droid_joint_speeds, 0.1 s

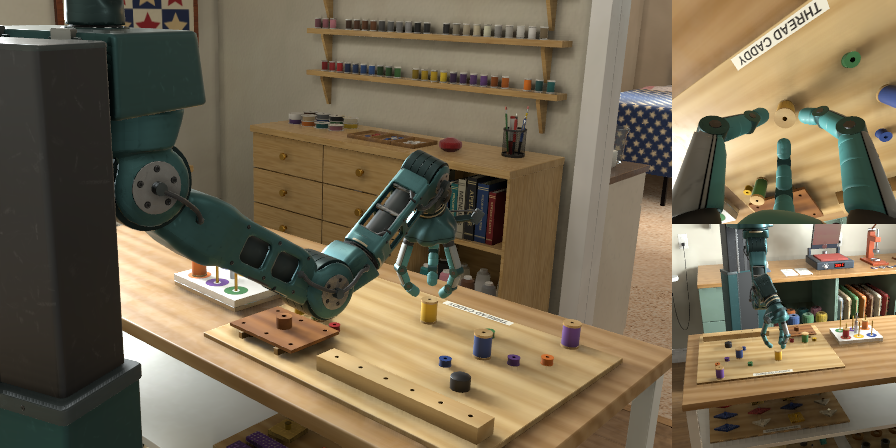R joints 24 50 79 23 -88 152, 639 -199 919, 11 -2 -99, -98 -19 -10, 41, tips 0 -29 153, 25 14 152, -25 14 153. Torso joints 566. Base. Camera -633 -582 1404, 88 39 -27, 42 -91 2

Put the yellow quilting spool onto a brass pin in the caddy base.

[0.00, -0.07, -0.12, 0.00, 0.17, -0.07, 0.72, 0.000, 0.000, 0.000, 0.000, 0.000, 0.000, 0.000, 0.000, 0.000, 0.000, 0.000, 0.000, 0.00]
